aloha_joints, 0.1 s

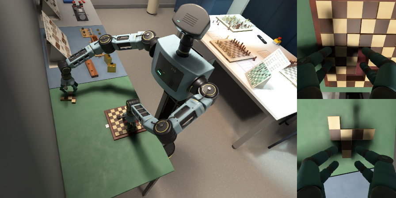R joints 61 48 -84 45 87 -66 24, 524 -470 56, 0 0 -100, 88 -47 0, 34, tips 19 -25 131, 19 25 131, -19 26 131, -19 -25 131. L joints 69 9 -115 99 -119 67 -2, 309 -28 43, 3 -1 -100, -22 -98 0, 60, tips 19 38 131, 19 -38 131, -19 -41 131, -19 38 131. Torso joints 792. Base. Camera 737 450 1101, -49 -42 -76, -79 59 18
[1.210, 0.151, -2.004, 1.723, -2.070, 1.173, -0.032, 0.54, 0.019, 0.038, 0.131, 0.019, -0.038, 0.131, -0.019, -0.041, 0.131, -0.019, 0.038, 0.131, 1.067, 0.846, -1.462, 0.791, 1.522, -1.146, 0.424, 0.31, 0.019, -0.025, 0.131, 0.019, 0.025, 0.131, -0.019, 0.026, 0.131, -0.019, -0.025, 0.131, 0.792, 0.000, 0.000, 0.000]

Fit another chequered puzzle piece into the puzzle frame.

[1.212, 0.154, -2.003, 1.726, -2.070, 1.173, -0.033, 0.54, 0.019, 0.038, 0.131, 0.019, -0.038, 0.131, -0.019, -0.040, 0.131, -0.019, 0.039, 0.131, 1.065, 0.843, -1.462, 0.788, 1.522, -1.144, 0.423, 0.31, 0.019, -0.025, 0.131, 0.019, 0.025, 0.131, -0.019, 0.025, 0.131, -0.019, -0.025, 0.131, 0.792, 0.000, 0.000, 0.000]
